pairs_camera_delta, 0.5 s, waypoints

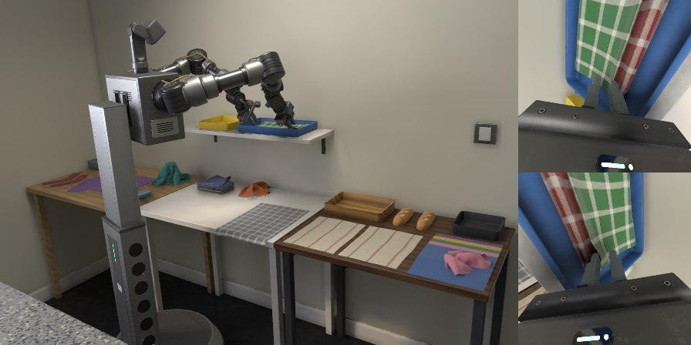R 161 -232 2282, 44 50 75, 37 -86 35, 18. L -22 -258 2407, 44 50 75, -37 86 -36, 18. Base. Camera 1645, -6 -96 -29

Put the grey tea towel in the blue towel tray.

R: position x=-16 y=-17 z=-27 rotation rx=-3.1 ry=-0.5 rz=+2.1 | L: position x=-16 y=-17 z=-27 rotation rx=-3.3 ry=-0.2 rz=+2.1 | base forward=+0 left=+0 turn_left=+0.0
